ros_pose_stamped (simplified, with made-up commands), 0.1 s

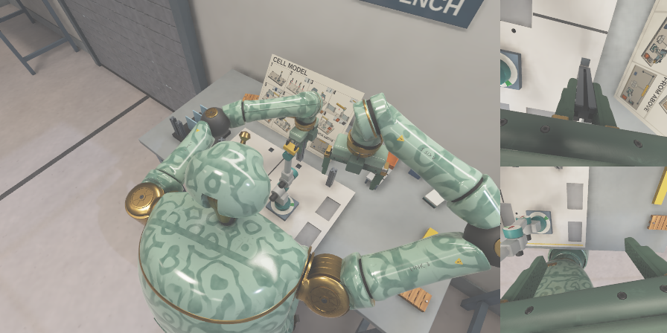R 365 -215 317, -1 0 -100, 0 -100 0, 110. L 562 -38 124, 0 1 -100, 96 -27 -1, 20. Base. Camera -62 -183 909, 49 29 -82, 43 -90 -7
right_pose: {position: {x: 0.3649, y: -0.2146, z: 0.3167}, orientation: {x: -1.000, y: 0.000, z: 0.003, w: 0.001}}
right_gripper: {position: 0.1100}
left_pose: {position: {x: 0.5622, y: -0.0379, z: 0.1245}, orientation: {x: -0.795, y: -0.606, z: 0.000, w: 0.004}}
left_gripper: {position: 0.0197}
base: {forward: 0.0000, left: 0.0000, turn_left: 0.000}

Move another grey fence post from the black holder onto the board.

right_pose: {position: {x: 0.3648, y: -0.2139, z: 0.3169}, orientation: {x: -1.000, y: 0.000, z: 0.003, w: 0.002}}
left_pose: {position: {x: 0.5635, y: -0.0392, z: 0.0888}, orientation: {x: -0.795, y: -0.606, z: 0.000, w: 0.004}}
left_gripper: {position: 0.0137}
base: {forward: 0.0003, left: 0.0000, turn_left: 0.000}
